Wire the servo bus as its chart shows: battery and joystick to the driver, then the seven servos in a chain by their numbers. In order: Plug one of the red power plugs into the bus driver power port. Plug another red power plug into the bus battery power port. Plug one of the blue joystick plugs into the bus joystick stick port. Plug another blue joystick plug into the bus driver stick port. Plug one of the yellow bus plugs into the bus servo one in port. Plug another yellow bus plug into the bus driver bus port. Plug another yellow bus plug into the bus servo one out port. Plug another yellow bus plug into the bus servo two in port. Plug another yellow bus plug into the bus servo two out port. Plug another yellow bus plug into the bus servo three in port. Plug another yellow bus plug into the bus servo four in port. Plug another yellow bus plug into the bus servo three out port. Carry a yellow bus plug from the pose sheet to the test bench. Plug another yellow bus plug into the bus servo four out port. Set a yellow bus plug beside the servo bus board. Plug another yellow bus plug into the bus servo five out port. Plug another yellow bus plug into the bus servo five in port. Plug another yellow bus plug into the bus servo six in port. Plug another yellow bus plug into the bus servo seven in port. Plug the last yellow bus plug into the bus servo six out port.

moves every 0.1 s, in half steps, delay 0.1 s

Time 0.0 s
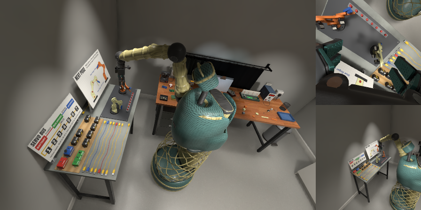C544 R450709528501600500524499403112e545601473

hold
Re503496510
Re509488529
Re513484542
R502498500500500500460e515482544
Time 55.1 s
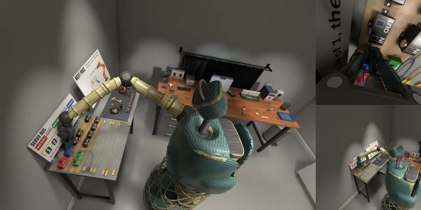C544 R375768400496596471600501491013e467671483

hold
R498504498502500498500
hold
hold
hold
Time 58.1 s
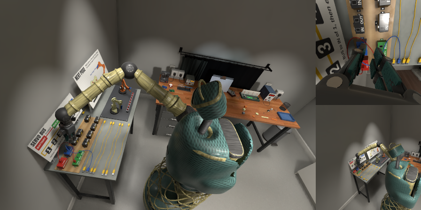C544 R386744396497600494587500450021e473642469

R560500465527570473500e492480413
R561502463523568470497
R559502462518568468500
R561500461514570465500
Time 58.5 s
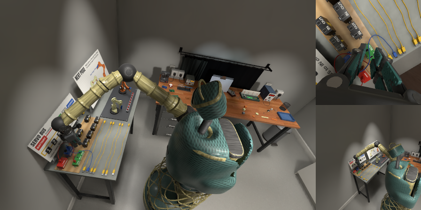C544 R398744389517598510551500414020e473635451

R561500461508570463500e486520478
R559500460504568464500e488524501
R557500462498568464500
R557500462494570463500
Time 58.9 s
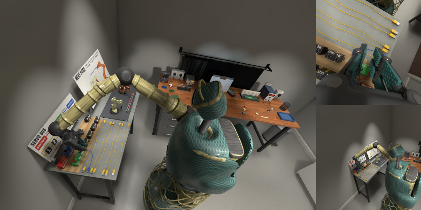C544 R411744381543590501502500400018e471638446

R548500467490570463500
R535498476486570464500
R518498486481570468500
R505498492477570471500e510532606
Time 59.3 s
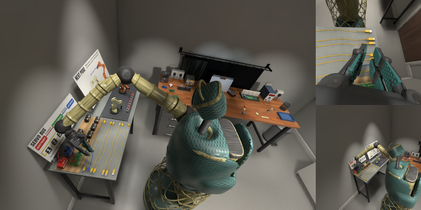C544 R421744374558576470453500412018e470641455

R498500496473570475500
R496502498470572477500
R496512498468572480500
R496526498465570486500
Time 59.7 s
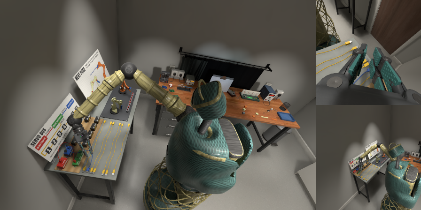C544 R422744373545556430416500446018e474647478

R496550500465570490500
R494568501466568494500e528638628
R496580502472556499500e521644597
R498584498480540500500e513636564
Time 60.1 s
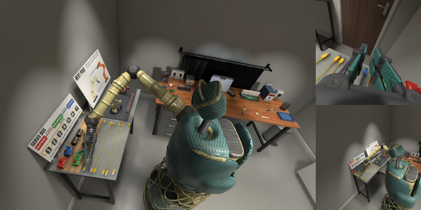C544 R421753372507533406400500493018e479668504

R499584492490524501500
R499576490
R501560492
R501540494
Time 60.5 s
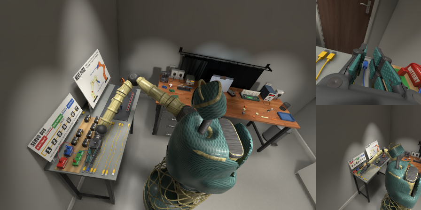C544 R420769371489525404401500512018e480690512

R500518496
R500506498
hold
hold
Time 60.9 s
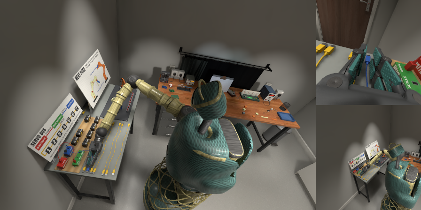C544 R420775370488524404401500512018e479695511

R498502496
R495506491
R492510485502500498500
R490510481
R495506477
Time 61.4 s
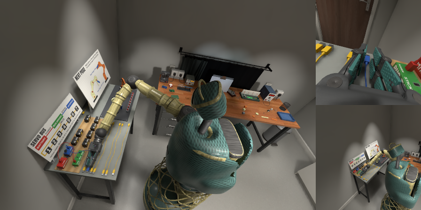C544 R419776368488525404401500512018e477696509

R498504480
R498502486
R499502492
hold
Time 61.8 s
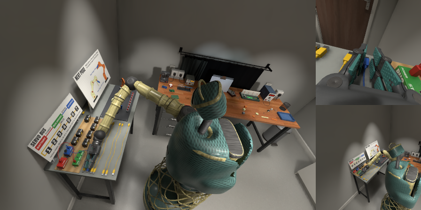C544 R418777364488525404401500512018e475697506

R500500498
R500498498500500500482
hold
hold
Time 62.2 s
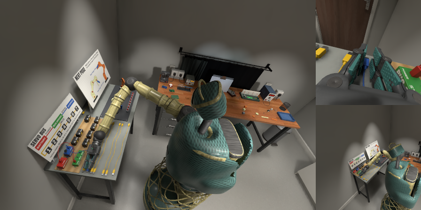C544 R418777364488525404401501512018e475697506

hold
R500500500
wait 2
R500484500
R500462500502498500500
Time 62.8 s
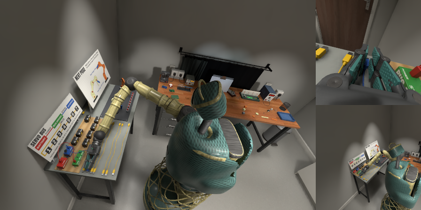C544 R418777364488525404401501512013e475697506

R498432502506494501500e503424494
R498410502510490499500e502386480
R494410503518480500500e497358453
R489426507526472501500e496352431
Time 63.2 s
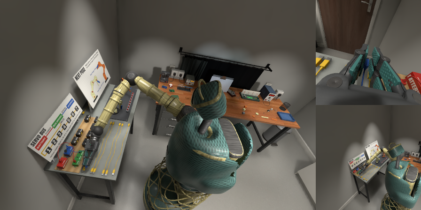C544 R417762365493530405400500507013e476683505

R487436511532470500500e498366425
R487438513536466502500e503382424
R484436516544456507500e502378396
R480436520551446512500
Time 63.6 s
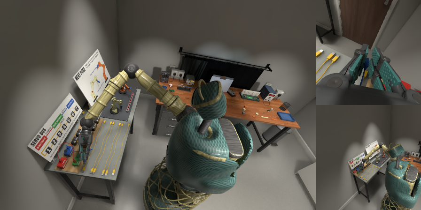C544 R415748367514551415401499483013e476655491

R473448523558440521500
R473470527563434529500
R470488531562430539500
R466498530557428547500
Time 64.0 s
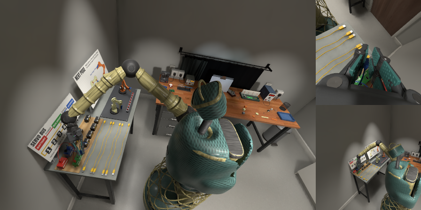C544 R409739373531583455419499442013e477632461

R464500530552428554500e531438387
R464500530543428561500
R464500532533428564500
R464498530523428561500
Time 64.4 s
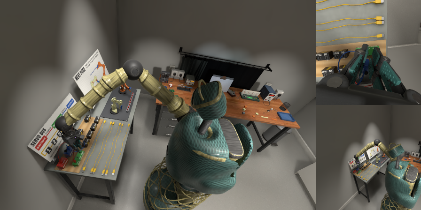C544 R402739380505600497460499408013e483619438

R467498526513430548500
R469500525505428531500e508494557
R475502521498428514500
R482502516498428504500
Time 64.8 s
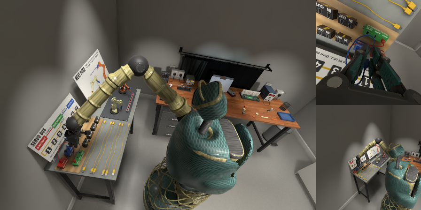C544 R395739385475597498512501401013e489612438

R491500507498428502500
R498500498498430502500
R500500496498430500500
R502504500500430500500
